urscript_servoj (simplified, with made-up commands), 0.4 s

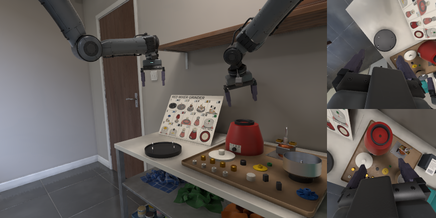R joints -47 47 12 118 -26 -52 62, 280 -472 270, 35 -26 -90, -15 -96 22, 94. L joints 25 -13 -48 77 39 -107 10, 457 -77 356, 0 0 -100, 0 -100 0, 94. Torso joints 770. Base. Camera -559 -178 365, 99 5 -14, 5 -100 -5
right: servoj([-0.8132, 0.8153, 0.2035, 2.0601, -0.4499, -0.9093, 1.0750])
right: rq_move(0)
left: servoj([0.4441, -0.2183, -0.8318, 1.3462, 0.6874, -1.8675, 0.1724])
left: rq_move(0)
set_torso([0.770])
set_base([0.000, 0.000, 0.0000])

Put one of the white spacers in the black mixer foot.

right: servoj([-0.7147, 0.5208, 0.1455, 2.0099, -0.3063, -1.0856, 0.7099])
left: servoj([0.4429, -0.2187, -0.8309, 1.3446, 0.6873, -1.8648, 0.1715])
